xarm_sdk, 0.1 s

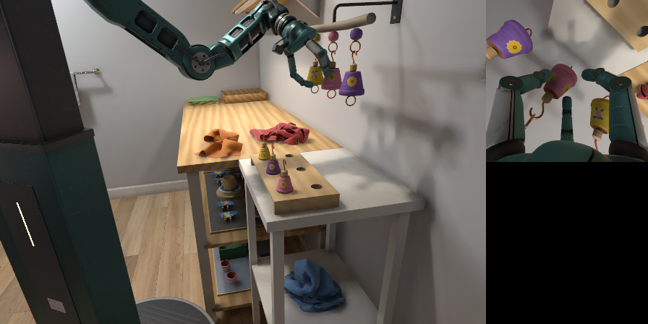R 381 -501 300, 2 -56 -83, 85 44 -28, 57, tips 0 -37 153, 31 18 153, -32 19 153. Base. Camera -491 -588 386, 87 33 -36, 34 -94 -6
arm.set_servo_cartesian([380.8, -501.5, 300.0, -161.5, 29.2, 126.7])
arm.set_gripper_position(327)
arm.move_thumb(0.0, -36.8, 152.8)
arm.move_index(31.4, 18.2, 152.6)
arm.move_middle(-32.1, 18.5, 152.7)
base.move(0.0, 0.0, 0.0)

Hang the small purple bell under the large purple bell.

arm.set_servo_cartesian([378.8, -474.6, 298.9, -161.4, 29.2, 126.7])
arm.set_gripper_position(265)
arm.move_thumb(0.0, -31.6, 152.8)
arm.move_index(26.6, 15.2, 152.7)
arm.move_middle(-27.6, 15.8, 152.7)
